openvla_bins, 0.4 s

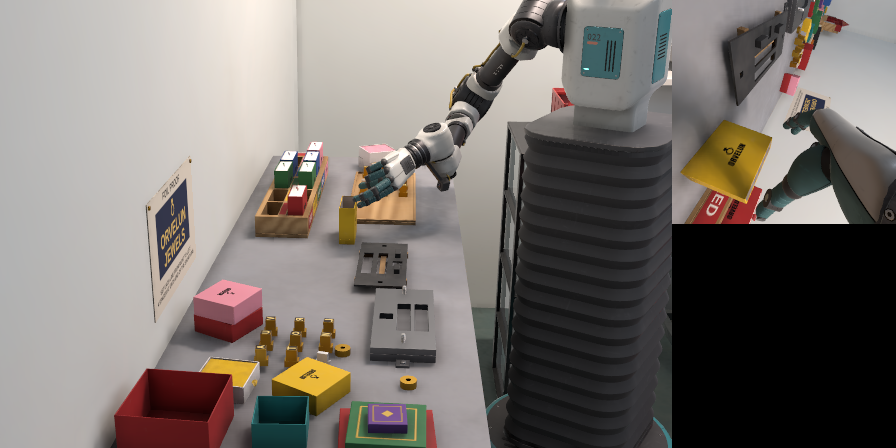R 59 -71 2044, -89 39 22, -8 34 -94, 96, tips 15 -12 123, 24 105 124, 6 107 125, -10 40 65, -21 40 59. Base. Camera 738, 0 -94 -34

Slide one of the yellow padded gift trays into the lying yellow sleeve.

90 137 78 123 146 102 255 128 128 128 128 128 128 128 128 128 128 128 128 128 128 128 128 128 128
